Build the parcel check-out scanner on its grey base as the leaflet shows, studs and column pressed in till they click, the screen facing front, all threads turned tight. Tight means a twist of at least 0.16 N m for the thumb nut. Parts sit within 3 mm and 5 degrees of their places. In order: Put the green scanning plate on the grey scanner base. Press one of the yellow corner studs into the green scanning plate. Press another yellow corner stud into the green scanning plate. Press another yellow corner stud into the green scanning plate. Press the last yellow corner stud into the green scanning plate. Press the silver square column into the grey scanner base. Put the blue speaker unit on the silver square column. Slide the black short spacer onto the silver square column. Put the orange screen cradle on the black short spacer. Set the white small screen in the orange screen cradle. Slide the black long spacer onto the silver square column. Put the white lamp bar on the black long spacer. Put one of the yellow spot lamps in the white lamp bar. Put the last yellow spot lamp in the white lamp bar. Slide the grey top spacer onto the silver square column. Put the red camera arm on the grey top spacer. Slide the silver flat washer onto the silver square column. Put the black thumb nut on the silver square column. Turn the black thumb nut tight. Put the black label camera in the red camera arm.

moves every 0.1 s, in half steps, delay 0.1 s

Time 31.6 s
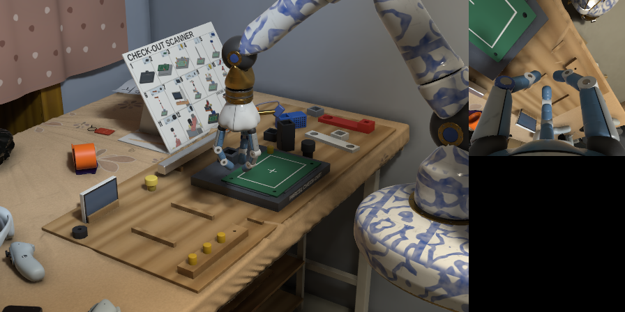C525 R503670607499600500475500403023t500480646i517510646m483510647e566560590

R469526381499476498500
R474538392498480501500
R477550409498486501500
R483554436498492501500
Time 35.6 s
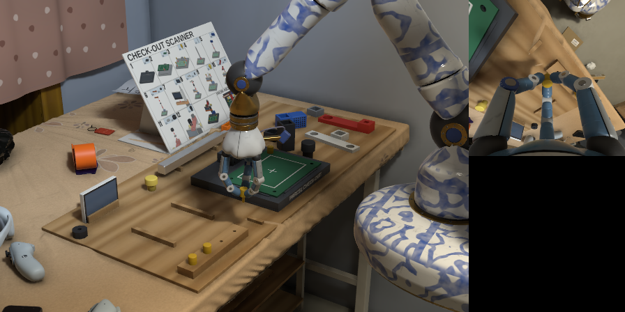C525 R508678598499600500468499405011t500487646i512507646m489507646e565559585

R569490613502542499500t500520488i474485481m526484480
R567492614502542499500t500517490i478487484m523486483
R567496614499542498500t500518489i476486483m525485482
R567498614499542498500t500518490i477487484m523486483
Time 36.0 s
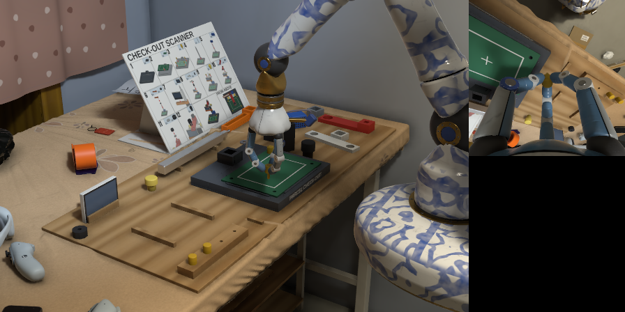C525 R522676621499600500441499419011t500487645i512507646m489507646e573557592

R566502612502540499500t500518490
R565506610502538499500t500519489i476487483m524485482
R566512612502536499500t500518490i477488484m523486483
R559524604500530500500
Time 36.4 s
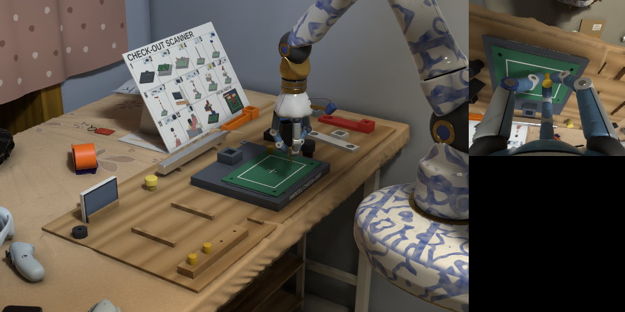C525 R536676644499600499420499440011t500487646i512507646m489507646e577559601

R554534591500524500500t500520488i475486481m526485480
R540542567502516499500t500523486i472484478m529483477
R525542543503508501500t500525483i469482474m531481473
R510530522t500525484
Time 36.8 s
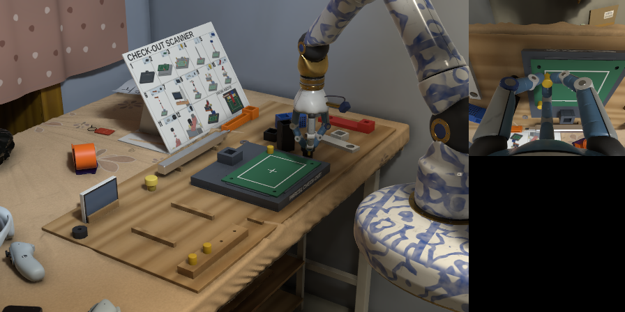C525 R548683663499600498411499455011t500487645i512507645m489507646e579566612

R504516507
R500506500t500523486i472484478m529483477
Rt500517491i478487485m523486484
Rt500517490
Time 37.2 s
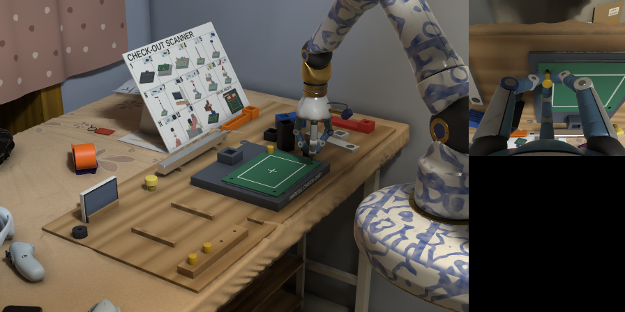C525 R549687666499600499410499456011t500487645i512507645m489507646e579569615

hold
Rt500518490
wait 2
R500502500
R502506499
R502506499
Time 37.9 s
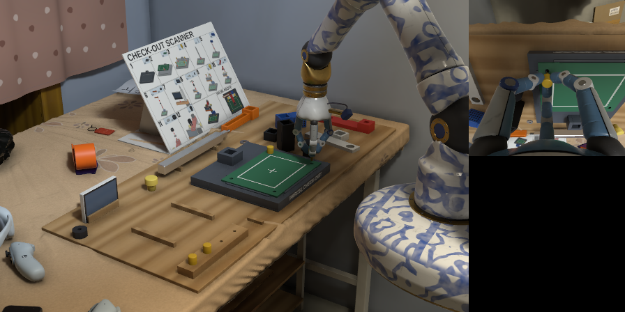C525 R549688666499600500410499456011t500487646i512507646m489507646e579569615

hold
R500504500
R500508500
R500508500
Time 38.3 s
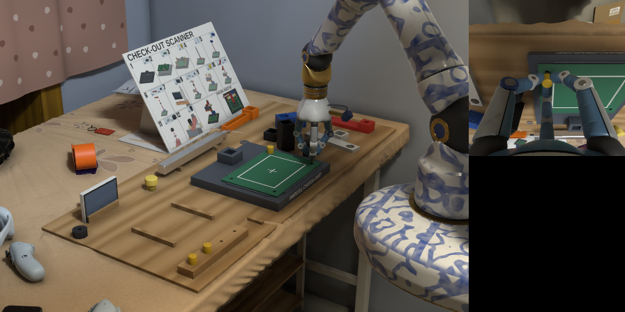C525 R550689666499600500410499456011t500487646i512507646m489507646e579569616

R499506498
R499504498
R498506501
R498506501
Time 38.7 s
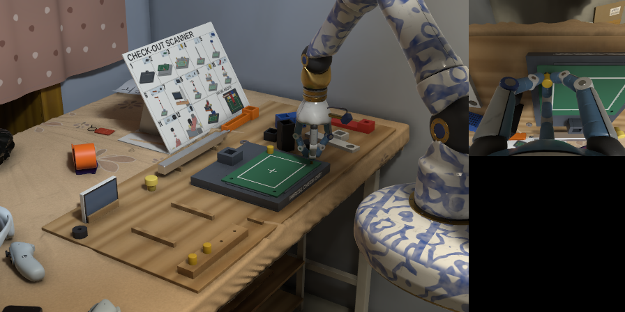C525 R549690666499600500410499456011t500487646i512507646m489507646e578570616

R500506500
R500504500
hold
R500500500
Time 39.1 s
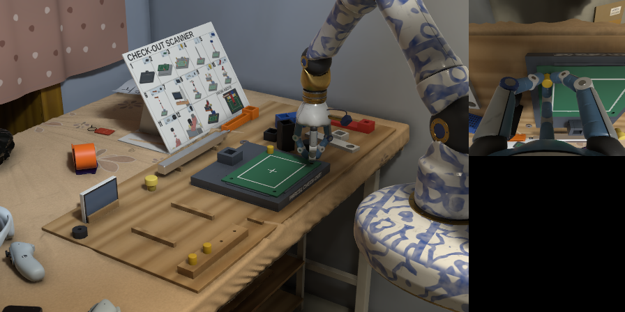C525 R549691666499600500410499456011t500487646i512507646m489507646e578571617

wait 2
R500504500
R500510500
R500514500
R502514499
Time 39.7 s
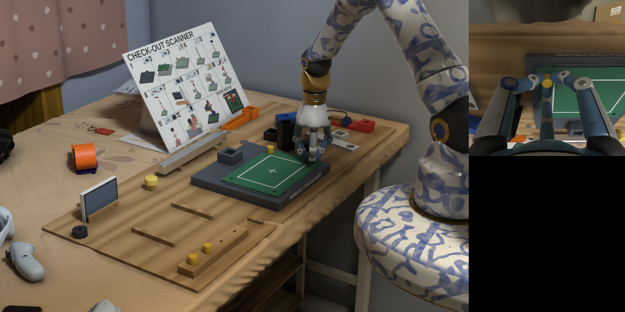C525 R549693666499600500410499456011t500487646i512507646m489507646e578571617

R502512499
R500514500t500521488i475486482m526484481
R500514500t500523486i472485479m529483477
Rt500525483i469483475m531481473
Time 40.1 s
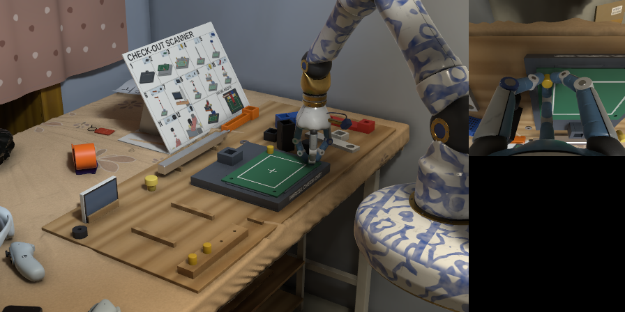C525 R549694666499600500410499456011t500487646i512507645m489507646e577572618

R500508500t500525484
R500502500m531481474e491500493
R500498500e491498493
R500494500e497496495
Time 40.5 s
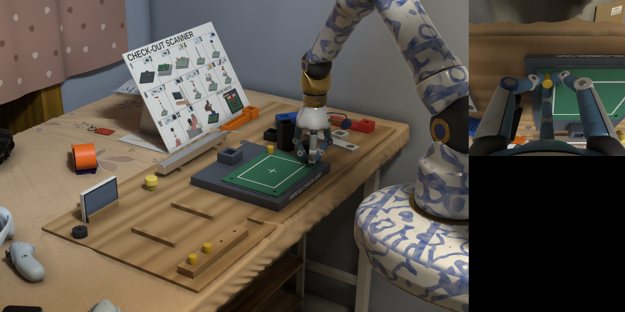C525 R549694666499600500410499456010t500487645i512507645m489507646e577572618

Rt500523486i472484478m529482477e501496497
Rt500524485i471483477m530482475
Rt500525484i470483475m531481473
hold
Rt500519489i476486483m525485482
R500498500t500507497i491495495m509494495
R500502500t500499500i501500500m499500500
Rt500499500i501501500m499501500
Rt500498500i501501500m499501500
Ri501501500m499501500
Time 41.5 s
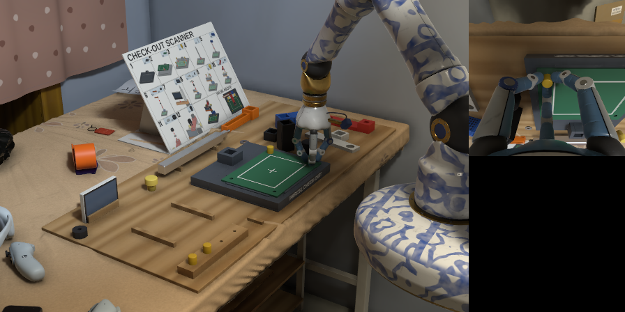C525 R549694666499600500410499456015t500485646i514508646m487508646e576572617

Rt500498499i501501499m498501499
hold
R500496500
R499488498t500499501i501500501m498501501
R498470497500498500500t500498501m498501501
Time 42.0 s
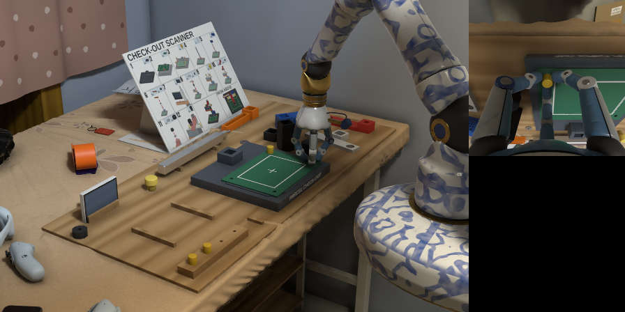C525 R549693666499600500410499456019t500483645i515509645m485509645e576572617

R496454489500496500500i502500501m498501501
R483438471500490500500
R470432450500484500500
R453438425500478500500
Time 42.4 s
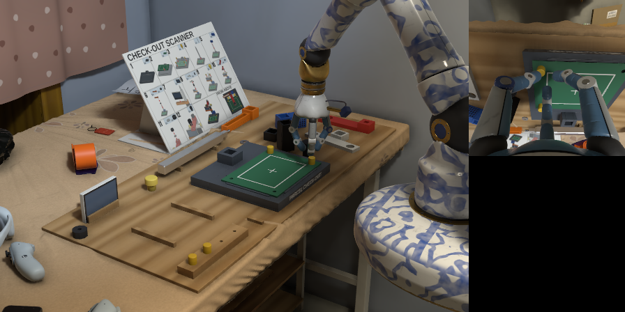C525 R547683662499600500412499452022t500481646i517509646m483510646e578566612

R444448405499472498500i500501500
R436462396499468498500
R433472391498466501500
R433480386498464501500
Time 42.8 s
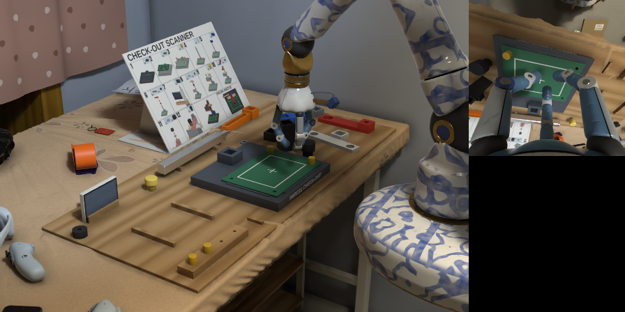C525 R535673642499600500424500435023t500481646i517510646m483510646e578558599

R433486386499464498500
R432490385499462498500
R430494386497462499500
R432496385498462501500
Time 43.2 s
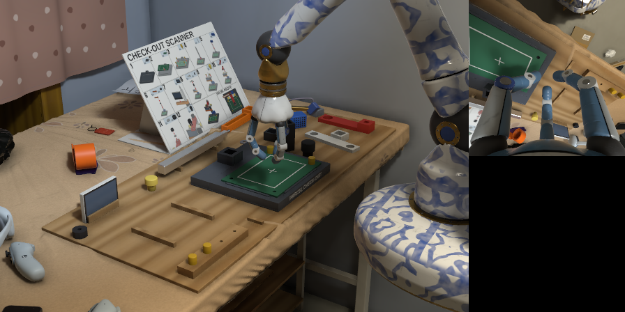C525 R520670619500600500445500417023t500481646i517510646m483510646e575555590

R431500387498462501500
R431504387498464501500
R433508386500466500500
R434514388500466500500
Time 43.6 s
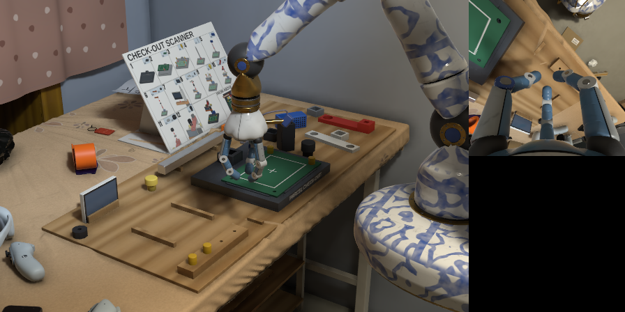C525 R505671595500600500468500405023t500481646i517510646m483510646e568556584

R435522390498468501500
R441538400498476501500
R448550412498480501500
R461556435498486501500
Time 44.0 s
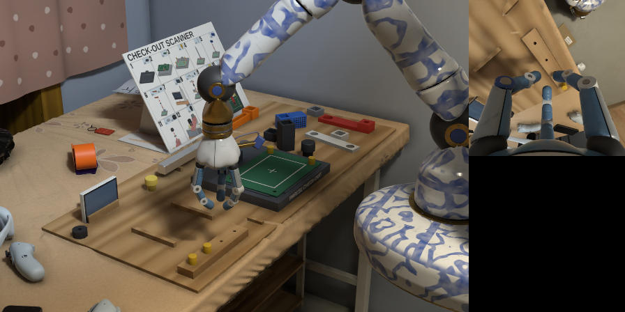C525 R492677573501600500489500401023t500481646i517510646m483510646e557562578

R475552461499494503500
R490536483
R497518495
R500506500
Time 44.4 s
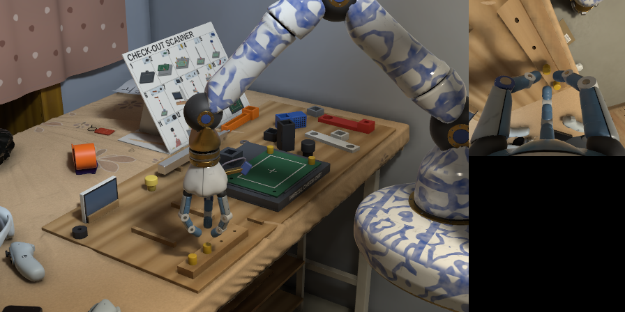C525 R487686566500600499493499400023t500481646i517510646m483510646e548570576

R501502502500500500500
hold
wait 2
R500504500
R500510500
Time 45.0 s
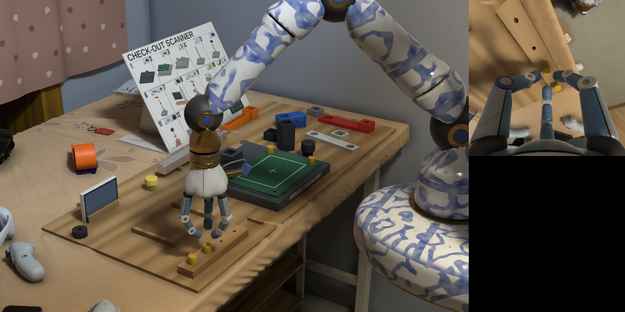C525 R487686566500600499493499400023t500481646i517510646m483510646e548570576

R501522502
R503532501
R503536501
R501534502t500502500i498499500m502498500
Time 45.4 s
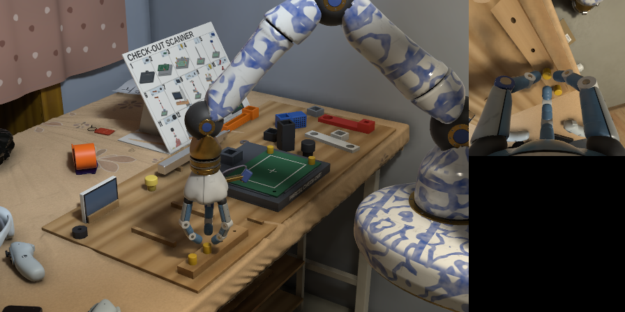C525 R487691566500600499493499400023t500481646i517510646m483510646e546572576

R501524502t500504500i497498500m504497500
R500512500i497498500
R500504500t500504500i496498500m504498500
Rt500504501i496498501m500501500
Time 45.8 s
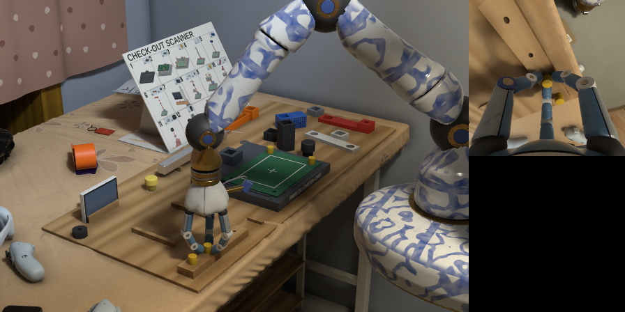C525 R488696566500600499493499400017t500484646i515509646m486508647e543575576

Rt500499500i496497500
Rt500504498i493496496m509495496
Rt500515491i481488486m523486486
Rt500519489i477486483m527484482
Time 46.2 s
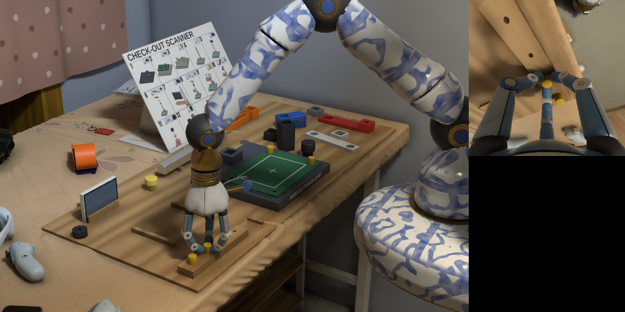C525 R488696566500600499493499400014t500485646i512508647m486508647e543575576

Ri478488484
Rm525486483
hold
R500496500
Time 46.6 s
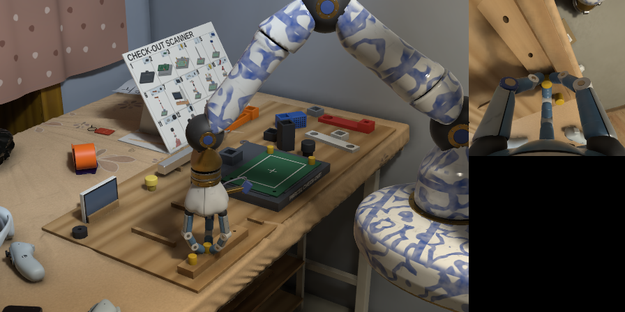C525 R487696566500600499493499400011t500487645i511506646m487507646e543575576

R500490500
R501474506500502500500
R502460515500504500500
R506450541500512500500t500519489i477487483m526484481
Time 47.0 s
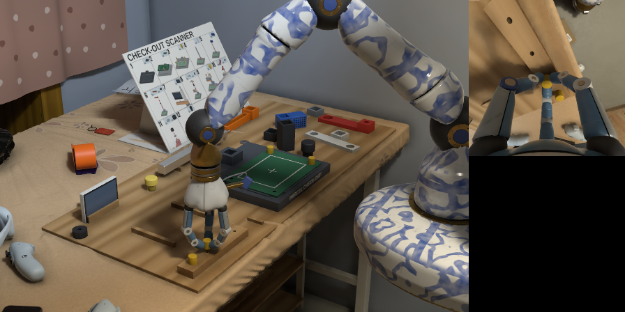C525 R487693567500600499492499400011t500487645i511507646m487507646e544574576

R508448569500520500500t500521487i474486480m529483478
R512454595500528500500t500518490i478489485m524485483
R513466613500534500500
R515476624500538500500
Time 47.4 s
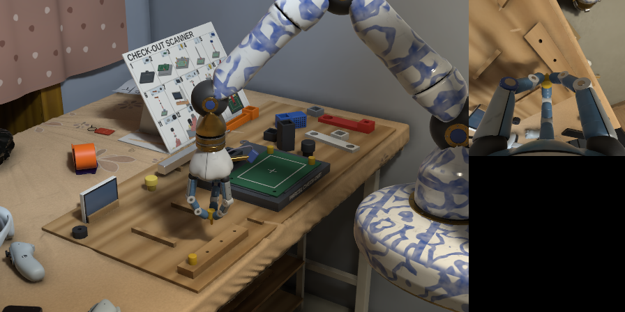C525 R490683582499600499477499403011t500487645i511507645m487507646e551568581

R515482628500540500500
R515488628500542500500e511506538
R515492628502542499500
R515496628502540499500
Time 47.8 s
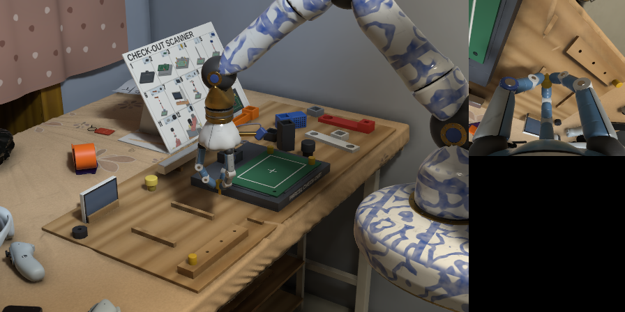C525 R493680609499600499449499414011t500487645i511507645m487507646e556567590

R517502627500536500500
R516514621500532500500
R513524608502526499500t500519489i477488483m526485481
R509532583502518499500t500521487i474486480m529483477
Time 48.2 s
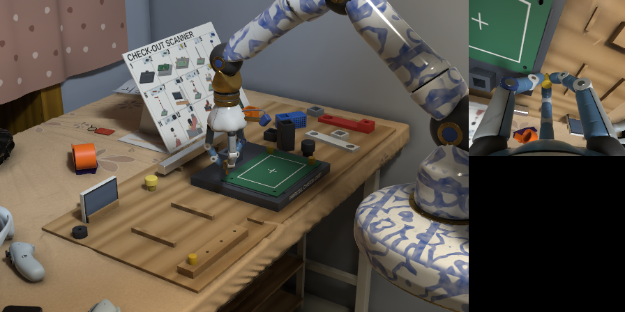C525 R497681635500600499429499430011t500487645i511507645m487507646e556573600

R507534554501510502500t500524485i471484477m532481474
R504526526501504502500t500525484i470484475m533481472
R502516511t499520488i476487482m527484479
Rt499517490i479489485m524485482
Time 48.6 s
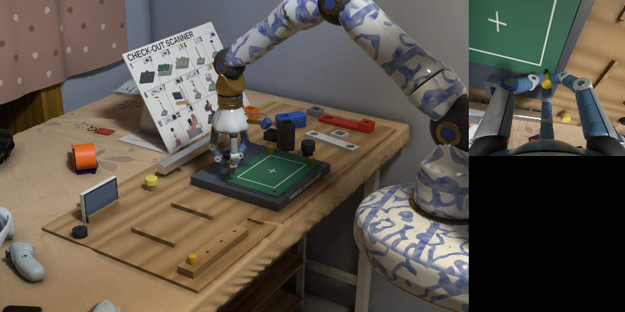C525 R498687645500600499424499435010t500487645i511507645m487507646e555580607

hold
hold
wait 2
R502502499
R502506499
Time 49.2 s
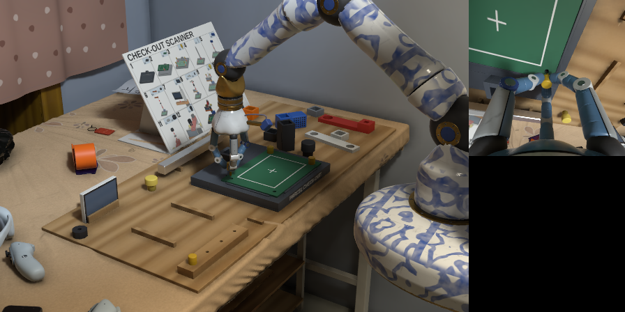C525 R498687645499600499424499435011t500487645i511507645m487507646e555580607

R502506499
R502504499
R500504500
R500508500
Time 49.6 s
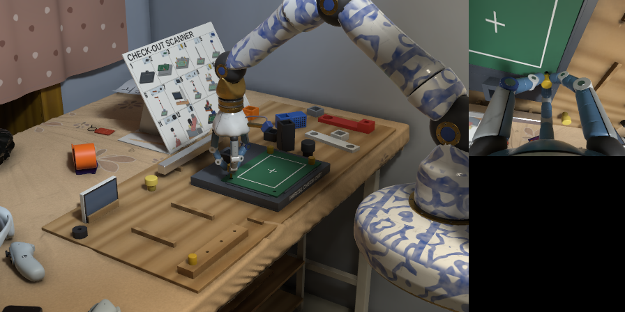C525 R499689645499600499424499434011t500487645i511507645m487507646e554580608

R500510500
R500506500
R498504501
R498506501
